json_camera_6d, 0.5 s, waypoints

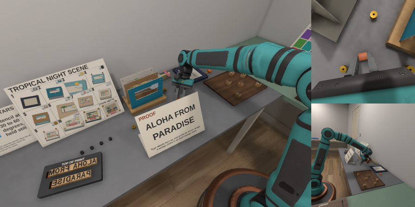R 139 -30 861, -13 91 39, -91 -27 32, 24. Base. Camera 632, -6 -68 -73
{"arm": {"position": [0.139, -0.030, 0.861], "rotation": [-0.398, 0.309, -0.864, -0.908, -0.267, 0.323], "gripper": 0.024}, "base": [0.000, 0.000, 0.000]}

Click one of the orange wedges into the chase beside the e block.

{"arm": {"position": [0.167, -0.073, 0.844], "rotation": [-0.245, 0.505, -0.828, -0.969, -0.144, 0.199], "gripper": 0.000}, "base": [0.000, 0.000, 0.000]}
